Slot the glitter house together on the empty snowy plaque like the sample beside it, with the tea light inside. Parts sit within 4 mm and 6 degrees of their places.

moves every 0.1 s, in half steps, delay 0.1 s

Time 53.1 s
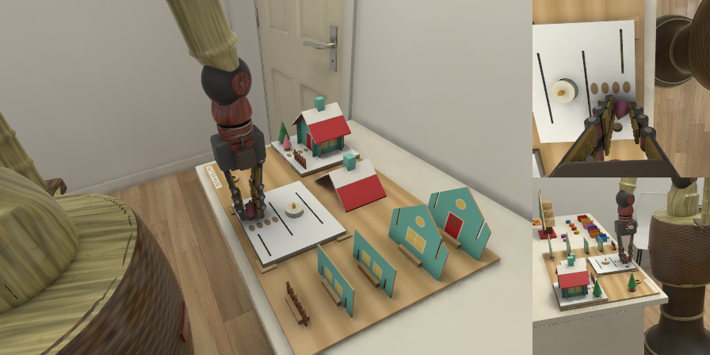C534 R480607378500600500408500461025e452439353

R500496498
hold
hold
hold
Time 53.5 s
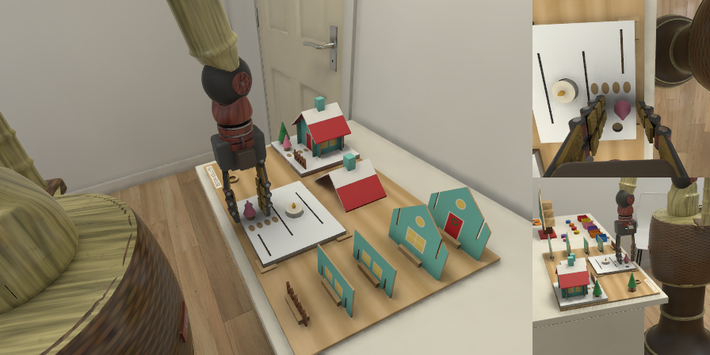C534 R480607378500600500408500461052e452439353

hold
hold
R498470500
R498444506
R493434536
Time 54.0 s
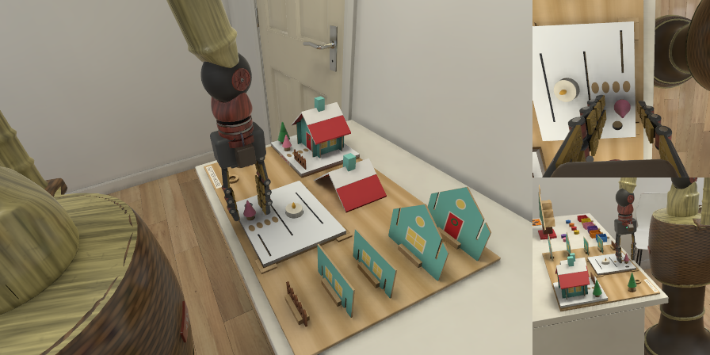C534 R480603378500600500408500461052e451438352

R485446563
R483458589
R484466597
R484470599
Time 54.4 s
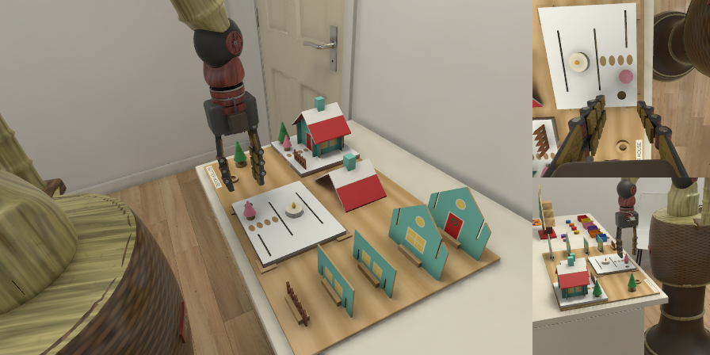C534 R477593392500600499408500461052e443433352

R482472597
R480476597
R482478599504500500500
R482482599
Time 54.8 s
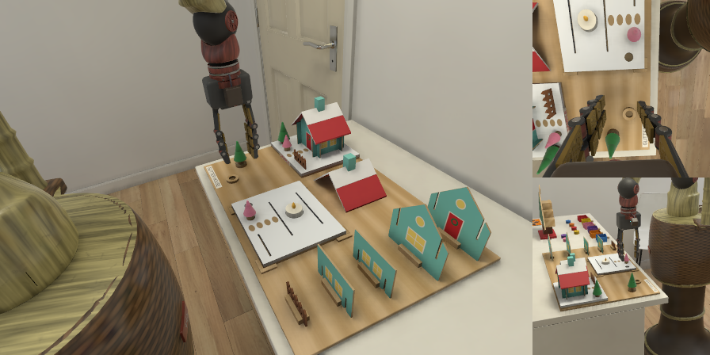C534 R474588413500600499408500461052e440434360

R482486597
R483492589
R486498575
R489508555
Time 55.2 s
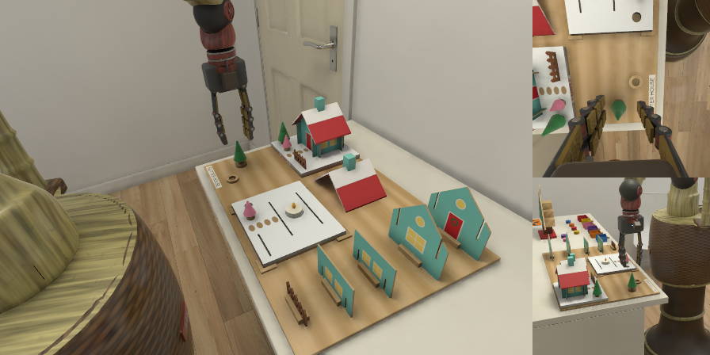C534 R471587432500600500408500461052e439438369

R491514535
R495514514
R498506504
hold
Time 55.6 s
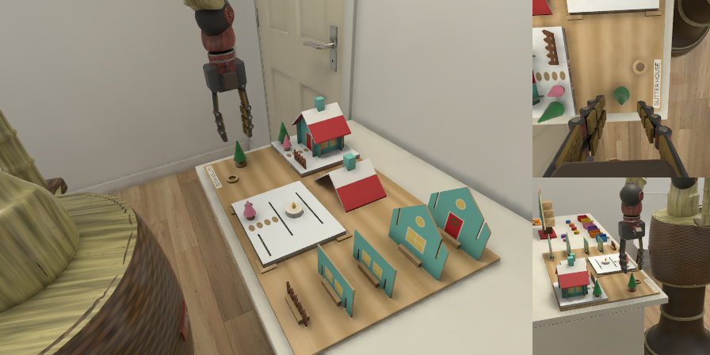C534 R470589439500600500408500461052e439442375

hold
hold
R498524496
R500552496
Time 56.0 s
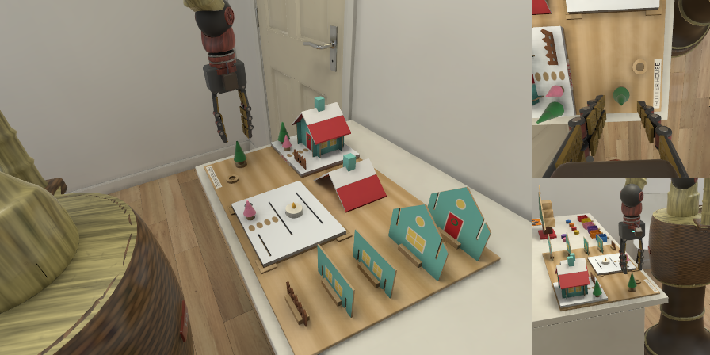C534 R470590439500600501408500461052e439442376

R498568496
R500560500
R498548498
R498536496
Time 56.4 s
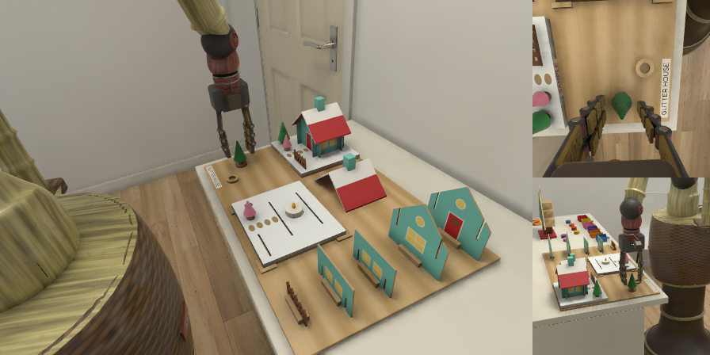C534 R470603439500600500408500461052e442449382

R498520496
R498508498
hold
hold
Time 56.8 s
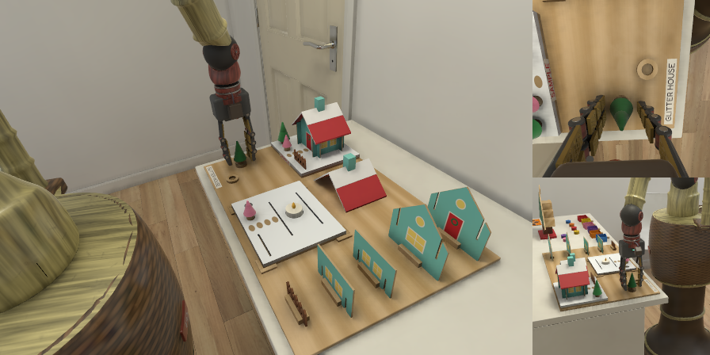C534 R470608439500600501408500461052e443452384

hold
R498496498500500500477
hold
hold
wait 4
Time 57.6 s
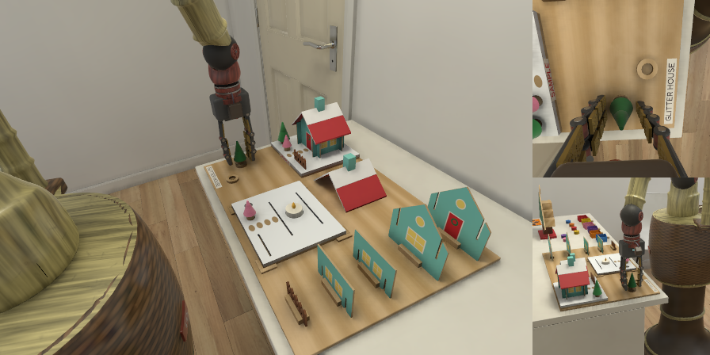C534 R470608439500600500408500461046e443452384

hold
hold
hold
R498482498500500500495
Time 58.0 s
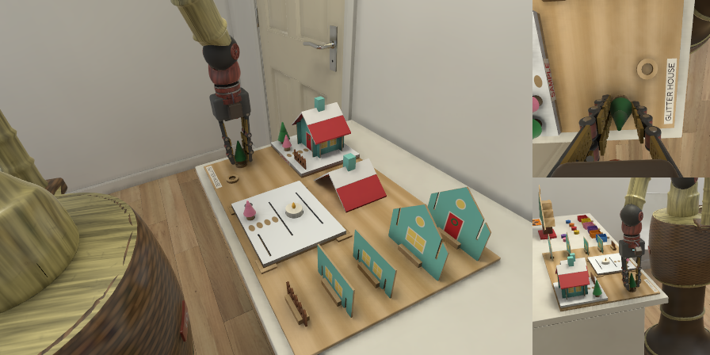C534 R470608439500600500408500461033e443452384

R498456496
R502440476
R509446443
R513464413
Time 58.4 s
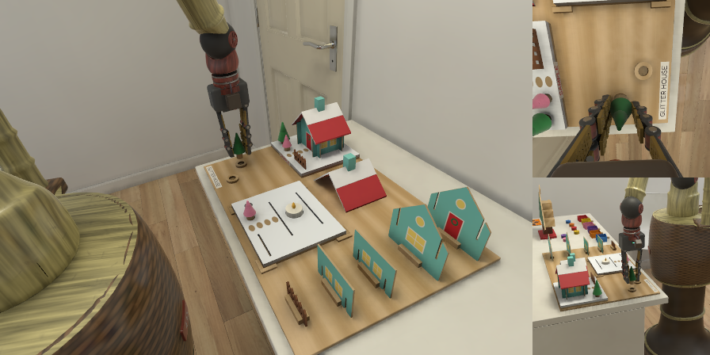C534 R470600436500600501408500461032e442448380

R516478401
R516488397
R514494397
R514500399
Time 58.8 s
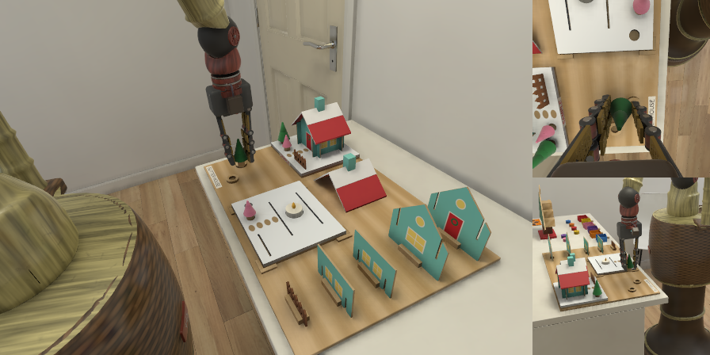C534 R474596416500600501408500461032e442440368

R514504399
R514508405
R511512415
R508518432
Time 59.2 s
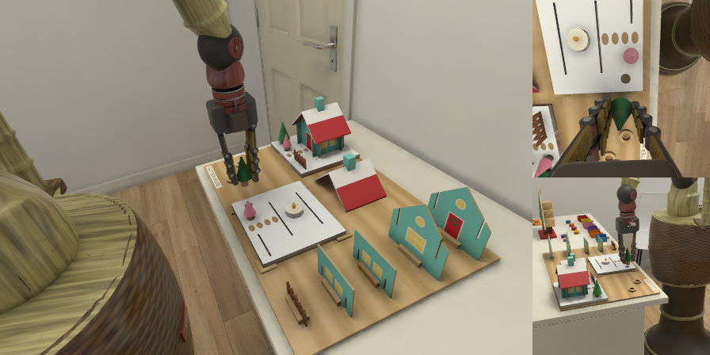C534 R477598397500600501408500461032e445436358

R506522452
R502522472
R501514488
R500502498500498498500
